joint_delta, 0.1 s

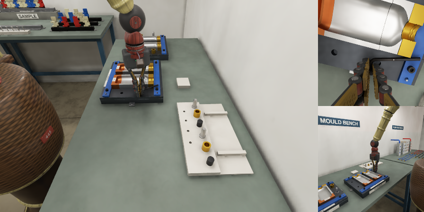R joints -26 19 39 95 0 27 -88, 493 228 57, -1 0 -100, 92 40 -1, 6. Torso joints 320. Camera 629 -334 481, -7 74 -67, 100 9 -1

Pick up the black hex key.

R500486494507500513500495
